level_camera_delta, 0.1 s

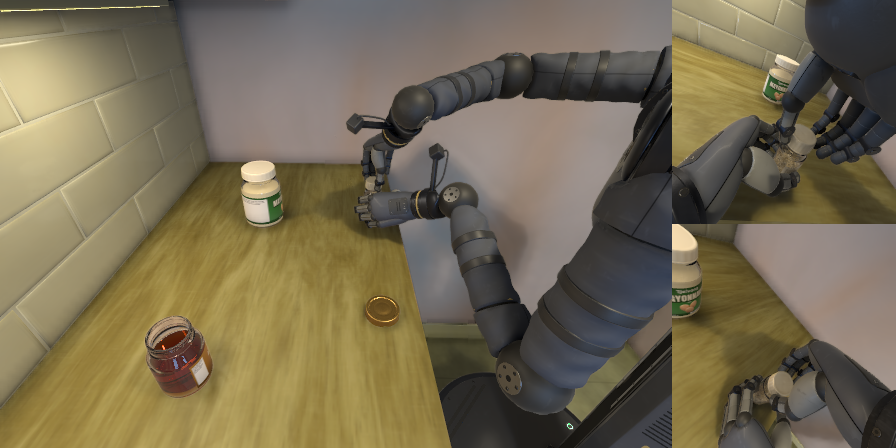R 90 349 679, -1 100 0, -29 0 96, 33, tips 15 22 124, 21 70 125, 4 69 125, -13 63 122, -27 65 109. L 93 405 676, -22 52 83, 97 0 25, 37, tips 16 -20 125, 21 -71 126, 4 -72 126, -12 -68 122, -28 -66 109. Camera 450, 0 57 82, 100 -1 0

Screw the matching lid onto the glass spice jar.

R501501499500507499503t500498500i500502500m500502500r500502500l500502500 L501501501500500500485t499491498i500504499m500505499r500501500l500500500
